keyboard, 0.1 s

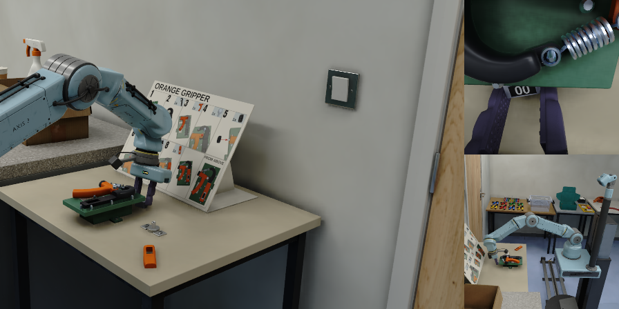R -210 522 1351, -14 97 -21, -85 0 53, 30. Base. Camera 544, 2 28 96, 100 -6 0

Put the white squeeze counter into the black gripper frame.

> a1 r12 x6
